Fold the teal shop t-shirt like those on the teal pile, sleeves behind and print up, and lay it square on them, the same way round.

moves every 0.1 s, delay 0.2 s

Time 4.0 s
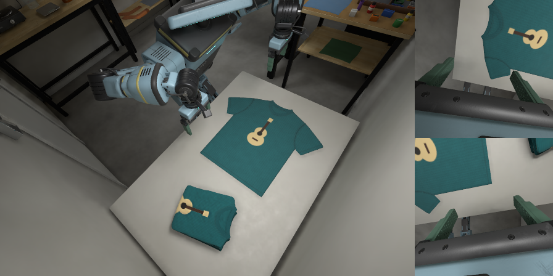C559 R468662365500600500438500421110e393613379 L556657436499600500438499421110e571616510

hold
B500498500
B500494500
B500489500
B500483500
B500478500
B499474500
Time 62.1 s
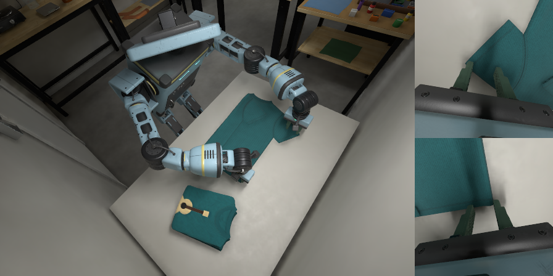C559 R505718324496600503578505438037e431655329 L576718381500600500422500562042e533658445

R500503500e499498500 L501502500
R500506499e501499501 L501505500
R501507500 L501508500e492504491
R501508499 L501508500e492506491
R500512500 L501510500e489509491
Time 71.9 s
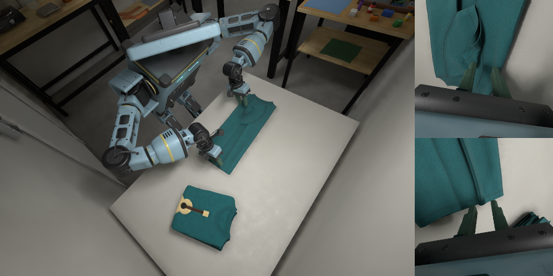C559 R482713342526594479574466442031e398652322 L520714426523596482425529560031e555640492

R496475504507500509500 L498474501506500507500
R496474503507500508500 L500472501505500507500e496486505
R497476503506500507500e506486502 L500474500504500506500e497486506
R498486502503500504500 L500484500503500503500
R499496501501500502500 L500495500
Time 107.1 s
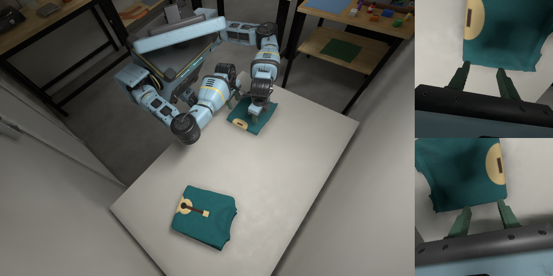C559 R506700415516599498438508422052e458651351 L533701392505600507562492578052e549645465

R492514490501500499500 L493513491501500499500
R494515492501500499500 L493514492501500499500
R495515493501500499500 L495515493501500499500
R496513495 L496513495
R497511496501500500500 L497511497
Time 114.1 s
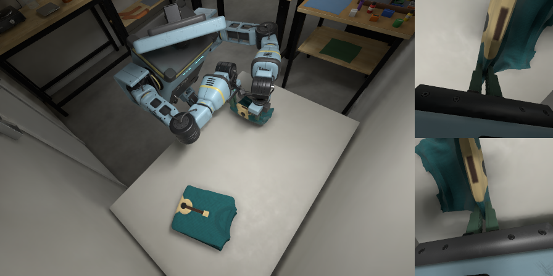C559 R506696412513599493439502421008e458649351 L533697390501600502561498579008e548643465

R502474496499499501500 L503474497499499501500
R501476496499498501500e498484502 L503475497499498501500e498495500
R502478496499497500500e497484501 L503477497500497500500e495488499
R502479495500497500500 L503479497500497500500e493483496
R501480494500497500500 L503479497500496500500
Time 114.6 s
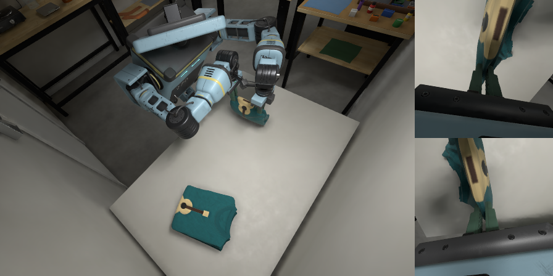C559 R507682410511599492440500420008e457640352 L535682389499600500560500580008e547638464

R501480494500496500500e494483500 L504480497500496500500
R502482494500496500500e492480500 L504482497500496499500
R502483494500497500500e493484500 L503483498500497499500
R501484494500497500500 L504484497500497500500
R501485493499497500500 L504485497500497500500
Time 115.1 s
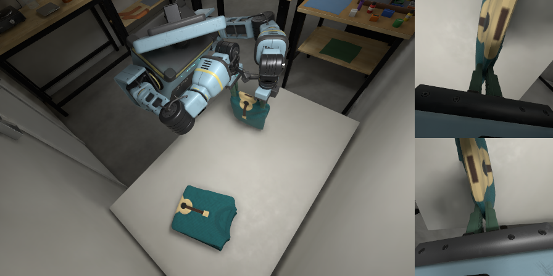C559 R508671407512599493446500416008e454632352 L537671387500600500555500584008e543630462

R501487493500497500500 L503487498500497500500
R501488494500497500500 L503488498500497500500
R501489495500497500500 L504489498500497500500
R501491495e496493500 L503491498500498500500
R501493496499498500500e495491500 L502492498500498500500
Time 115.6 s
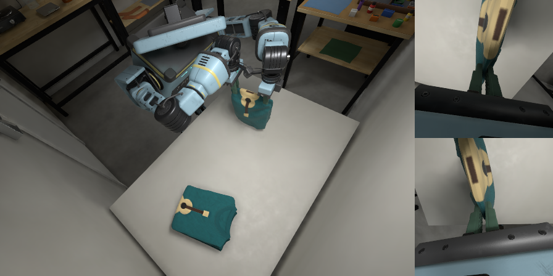C559 R508663403512599493450500413008e452628351 L538663386500600500550500587008e540627460

R500495498e498494501
Re499498500
hold
L501500500
hold
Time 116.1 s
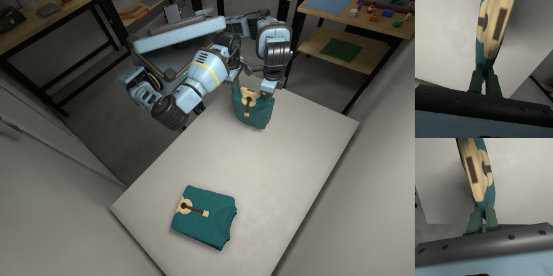C559 R509660402513599493453500412008e450625351 L539660385500600500548500588008e539626459

hold
hold
hold
hold
hold
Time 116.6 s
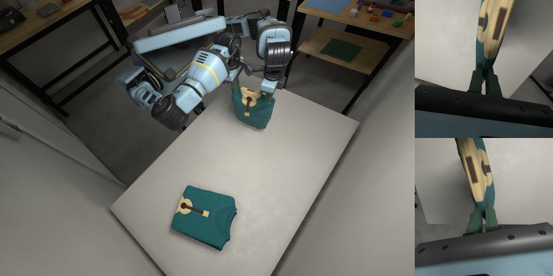C559 R509660402513599493453500412008e450625351 L539660385500600500547500588008e539626459

hold
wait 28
R500500499
R501499497500498500500 L502499500499498500500
R501498495499495501500 L504498500499496500500
R501497494499494501500 L505497500499495500500
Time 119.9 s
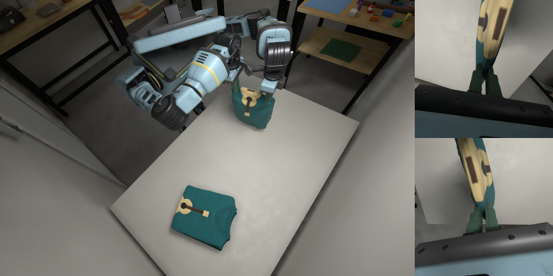C559 R509660401513599493453500412008e450625351 L539660385500600500547500588008e539626459

R501497494499494500500 L504497501499494500500
R502496493499493500500e496496499 L504496501499494500500
R502496493498493500500e495492500 L505496501499494500500
R502496493498493500500e495492500 L505497501498493500500
R502496493498492500500e495493500 L505497501498493501500
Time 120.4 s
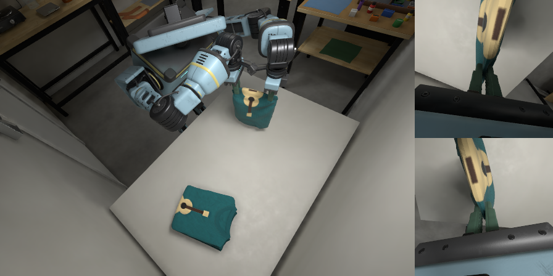C559 R510658398512599493463498407008e449625351 L542658385500600498538502592008e539625460

R502496492498491501500e496496499 L506496501499492501500
R502495491498491501500 L506496501499492500500
R503495490498491500500 L506496501498492500500
R504496490498490500500 L506497501498491501500
R504495490498490501500 L505495501498491501500
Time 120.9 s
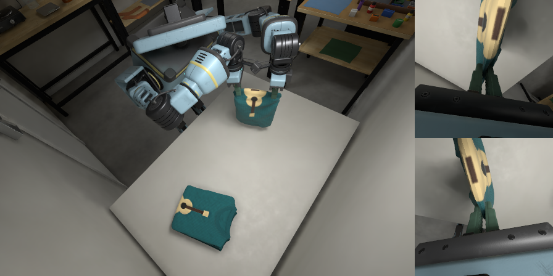C559 R511656394513599491478494403008e447622350 L545656386499600495525505597008e540624462

R503495490498490501500 L504495502498491500500
R503496490497489500500 L504496502498490500500
R504496490497489499500 L504496503498490500500
R505495489497489499500e495493500 L503495503497489500500e503493509
R505495489496488499500e493488501 L503495503496489499500e504494511
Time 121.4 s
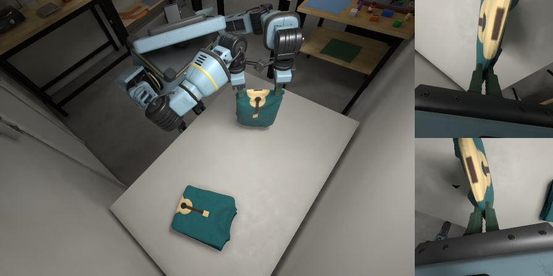C559 R513653388514599490498490401008e447623350 L548654387499600491507509599008e542624464

R505495489496488499500e495492501 L504495504496489499500e506497511
R505495489496488499500 L504495504497488499500e504496510
R506495488496488499500 L504495503496487499500
R506496489497488500500 L503496504496488500500
R506496489497488500500 L504495504496488500500
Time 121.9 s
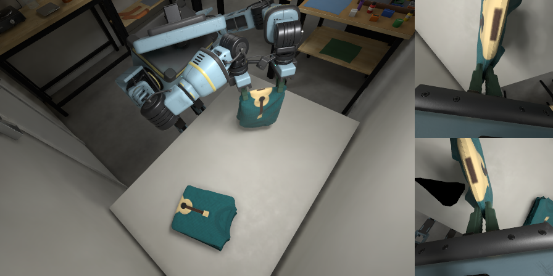C559 R516651382518597487519483403008e444620349 L549651389503599485485515598008e544621470

R506495489496488499500 L504495503496488499500
R506495489496488499500 L502495502497488499500
R506496489496488499500 L501496502497488499500
R506496489496487498500 L501496501496487499500
R506496489497487498500 L501495501496487499500
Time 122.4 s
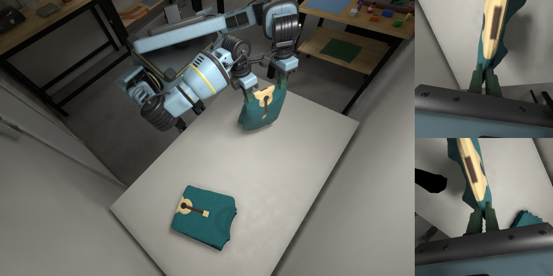C559 R519648376522596485540477411008e444621349 L551649390509598480464522591008e546620474

R506495489497488498500 L499495501497488498500
R507495489497488498500 L499495501498488497500
R507496490497488497500 L498495502497487498500e497491504
R506496490497489497500 L497496502497488498500
R506496491497489498500 L498496502497488498500
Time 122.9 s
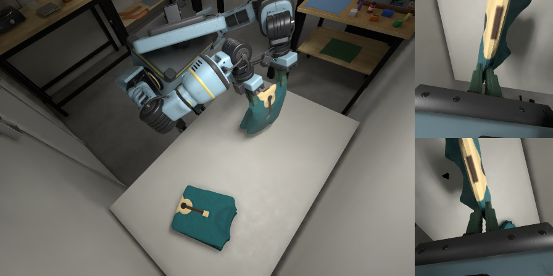C559 R523646370529595486559471424008e443622347 L551646391517596477444529578008e546617477

R507496491498489498500e498499499 L498496502498489498500
R508497491498489498500 L498496502498489498500
R507497492497489498500 L498496501498489498500
R507498492497490498500 L498497500498489498500
R507497493498490497500 L499497500498490497500
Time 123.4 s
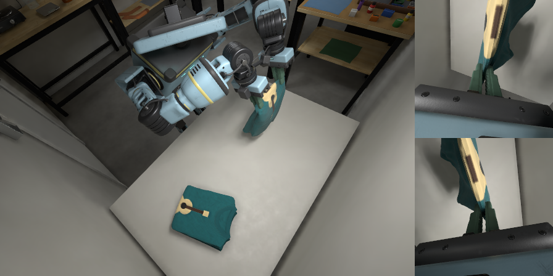C559 R527644365536593489572465439008e441623346 L549644392526594477430534562008e544614478

R507497493499490497500 L499497500498490497500
R507497493499491498500 L498497500498491498500
R507498494498492498500 L498498500499491498500
R507498494498492497500 L498498499499491497500e493493497
R506498494499492498500 L498497499499492497500
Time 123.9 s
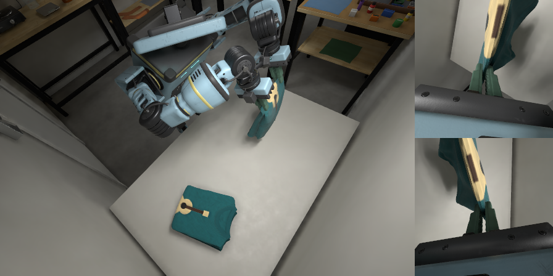C559 R531642361541591493580460454008e441625345 L549643392534592480421540547008e542611477

R505498494499493498500 L498497499499493498500
R506499496499493498500 L499499499499493498500
R506499496499494498500 L499499499499493498500
R505499496499494498500 L499498499499494498500
R504499497499495499500 L499498499499495499500
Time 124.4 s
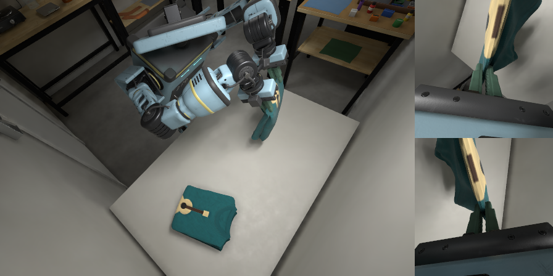C559 R534642359545589497583456466007e442627345 L548642391541590484417544535008e539609475

R502499498499497499500 L499499499
L500500500500499500500
hold
hold
hold
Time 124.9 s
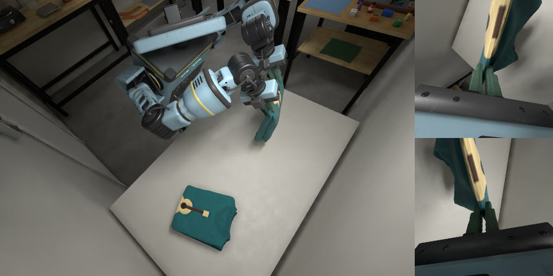C559 R536641358547588499584454471007e442628345 L547641391543589485416545529008e538608473

hold
hold
hold
hold
hold
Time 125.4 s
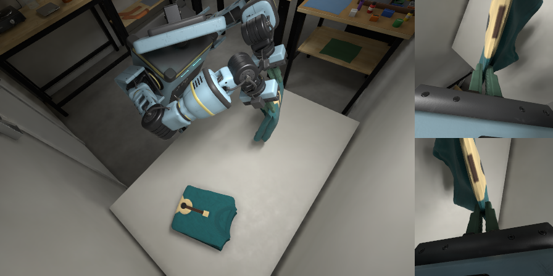C559 R536641358547588499584454471007e442628344 L547641391543589485416545529008e538608473

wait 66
B500499500
B500495500
B500489500
B500484500
B499480500
B499475500
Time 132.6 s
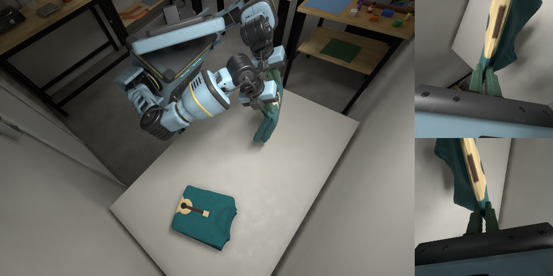C559 R534641356547588498584454471007e441628343 L546641389543589485416545529008e536608471

B499472501
B499469501
L499500499 B500467500
B500465500
R500500499 B499464501
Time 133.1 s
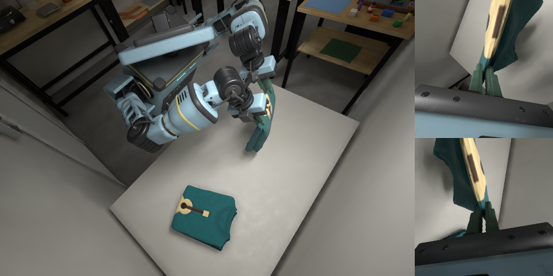C559 R524641344547588499584454471007e432628332 L536641377543589485416545529008e527608461

B499463501
B499464500
B499465500
B499467501
B499469501
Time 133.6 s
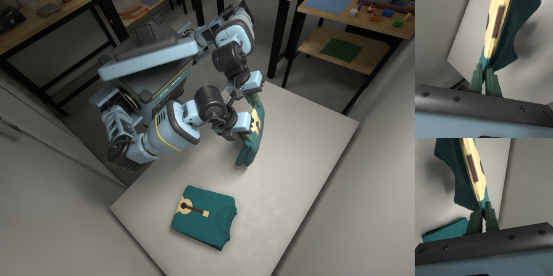C559 R512641329547588499584454472007e420628317 L523641362543589485416545529008e515608446

B500472500
B500476500
B499480500
B499484500
B500489500
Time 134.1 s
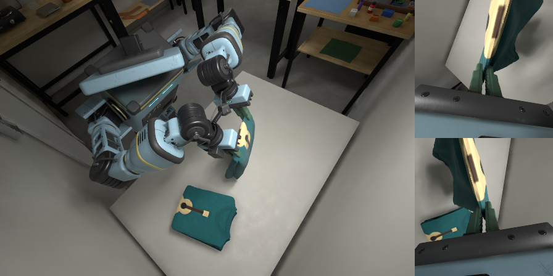C559 R502641317547588499584454472007e410628304 L513641350543589486416545529008e504608433

B500494500
hold
hold
B500499500
B500497500
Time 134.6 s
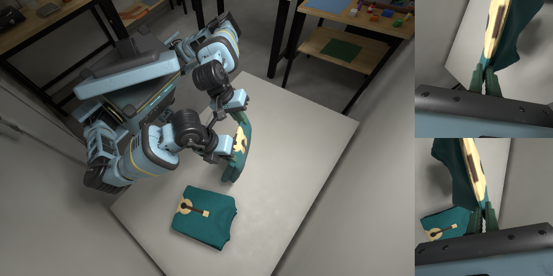C559 R500641314547588499584454472007e406628300 L511641347543589485416545529008e501608429

B500496500
B500495500
B500494500
B500494501
B500493501
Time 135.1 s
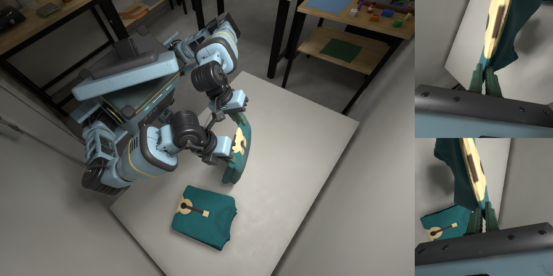C559 R499641313547588499584454472007e405628299 L510641346543589485416545529008e500608428

B500493500
B500492500
B500491500
B499491500
B499490500
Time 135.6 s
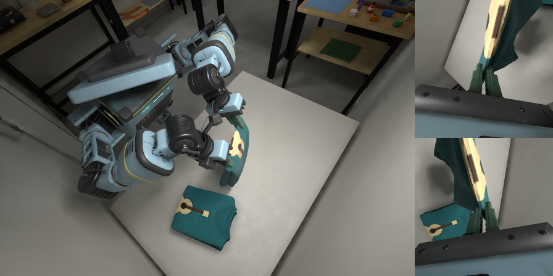C559 R496641310547588499584454472007e403628296 L507641343543589485416545529008e498608425

B500490500
B500490500
B500490500
B500489500
B500489500
